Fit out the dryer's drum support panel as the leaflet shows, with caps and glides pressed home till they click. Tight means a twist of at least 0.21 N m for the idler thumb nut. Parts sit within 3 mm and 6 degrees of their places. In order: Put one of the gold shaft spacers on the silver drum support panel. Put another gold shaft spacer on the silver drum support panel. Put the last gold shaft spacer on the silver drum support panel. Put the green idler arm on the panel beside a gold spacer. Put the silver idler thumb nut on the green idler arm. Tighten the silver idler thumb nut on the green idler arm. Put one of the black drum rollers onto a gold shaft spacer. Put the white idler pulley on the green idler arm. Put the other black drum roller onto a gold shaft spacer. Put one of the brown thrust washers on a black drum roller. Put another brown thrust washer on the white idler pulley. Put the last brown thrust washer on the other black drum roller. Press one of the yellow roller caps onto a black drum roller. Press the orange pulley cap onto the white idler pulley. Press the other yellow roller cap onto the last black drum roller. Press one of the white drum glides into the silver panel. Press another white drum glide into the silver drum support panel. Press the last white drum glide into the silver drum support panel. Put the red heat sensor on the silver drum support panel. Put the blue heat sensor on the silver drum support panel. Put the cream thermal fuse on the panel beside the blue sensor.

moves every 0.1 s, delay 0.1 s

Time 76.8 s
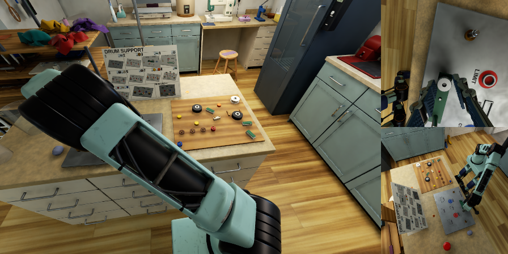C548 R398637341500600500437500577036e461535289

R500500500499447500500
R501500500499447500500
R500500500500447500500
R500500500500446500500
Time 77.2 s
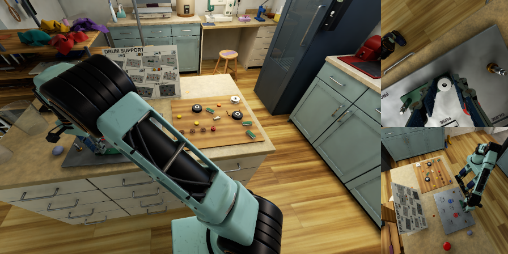C548 R398637341500600500400500507036e465534295

R500500500500446500500
R500500500500447500500e505500509
R500500500499447500500
R500500500499447500500
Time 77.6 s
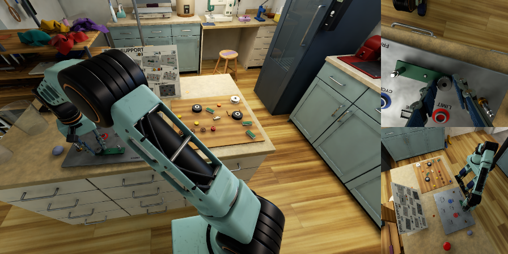C548 R398637341500600500427500431036e468533299

R500500501500447500500
R500500499500447500500
R500500499500447500500
R500501500500446500500
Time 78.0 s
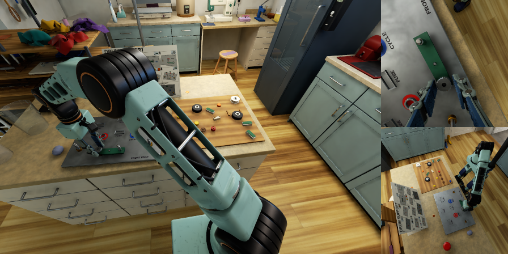C548 R398636341500600499499499400036e471534304

R500501500500446500500
R500500500500447500500
R501500500500448500500
R500500500500447500500
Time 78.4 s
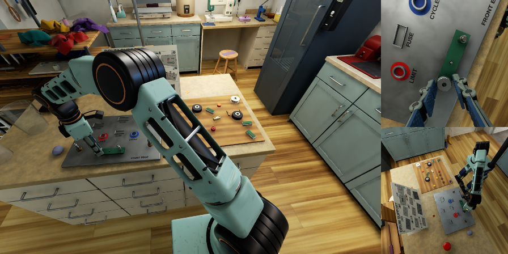C548 R398636341500600500573500431036e474535309

R500500500499447500500
R500500500500446500500
R500501500500447500500
R500501500500448500500
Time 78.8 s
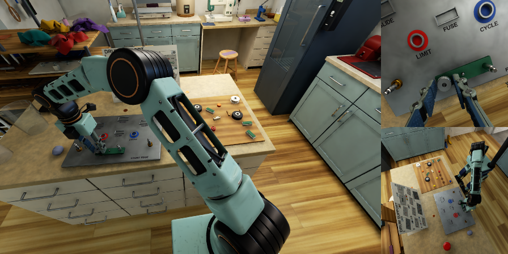C548 R398637341500600500600500506036e476537314

R500500501500459500500
R500500500500481500500
hold
hold
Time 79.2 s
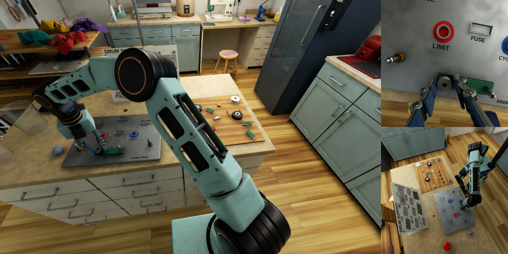C548 R398637341500600500586500551036e478539318

R500500500500500500488
hold
hold
hold
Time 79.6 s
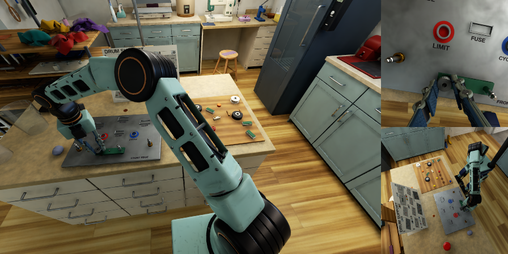C548 R398637341500600500586500551028e478539318

hold
R500499500500501500495
R500500500500513500500
R500500500500534500500
R500500500500548500500
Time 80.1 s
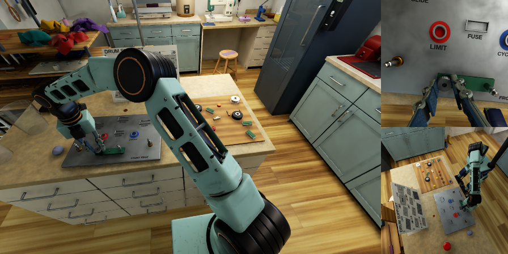C548 R398637341500600500593500537028e478539317

R500499500500552500500
R500499500500553500500
R500499500500553500500
R500499500500554500500
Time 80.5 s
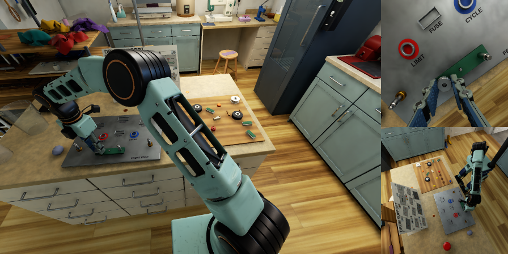C548 R398637341500600499592500460028e476537313

R500499500500553500500
R500499500501553500500
R500499500501553499500
R500499500500554500500
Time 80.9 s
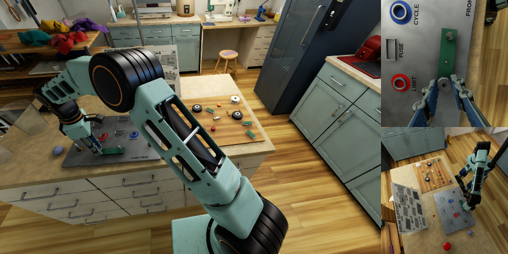C548 R398637341500600499534500406028e473535308

R500499500500554500500
R500499500500552500500
R500499500500553500500
R500499500500554500500e491498485
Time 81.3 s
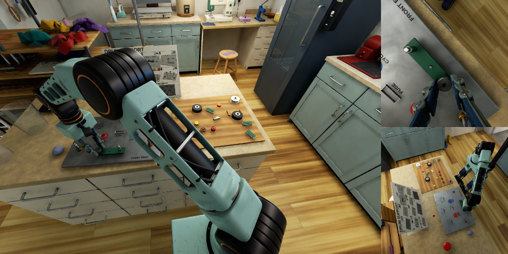C548 R398637341499600499455499411028e470534303

R500499500500553500500
R500499499500553500500
R500499499500554500500
R500499500500553499500
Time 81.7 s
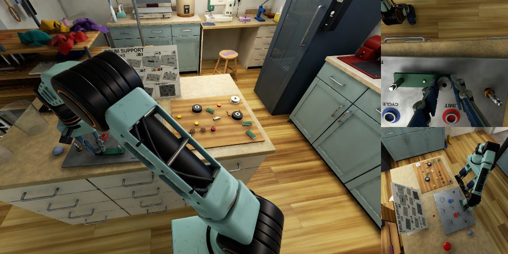C548 R398637341499600499404499472028e466534297

R500499500500553499500
R500499500501554500500
R500499499501553500500
R500498499500554500500
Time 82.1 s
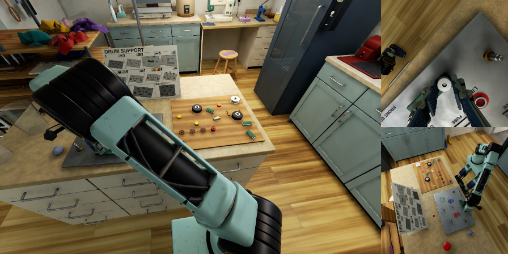C548 R398637341500600499414500551028e463534293

R500498500500553500500
R500498500500553500500
R500498500500552500500
R500498500500541500500
